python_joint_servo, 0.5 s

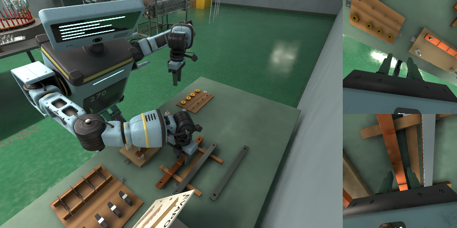R joints 115 4 -89 58 85 -88 -37, 613 -20 19, 0 0 -100, 100 1 0, 38. L joints 148 63 -96 131 111 -96 83, 373 263 185, 0 0 -100, 25 -97 0, 40. Torso joints 352. Base. Camera 879 -412 674, -48 59 -65, 78 62 -2
right.servo_j([2.008, 0.078, -1.545, 1.006, 1.481, -1.532, -0.648])
right.gripper.move(0.038)
left.servo_j([2.579, 1.101, -1.678, 2.282, 1.937, -1.667, 1.445])
left.gripper.move(0.040)
torso.move(0.352)
base.move(0.000, 0.000, 0.000)

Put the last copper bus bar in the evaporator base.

right.servo_j([2.008, 0.079, -1.544, 1.007, 1.480, -1.532, -0.639])
right.gripper.move(0.010)
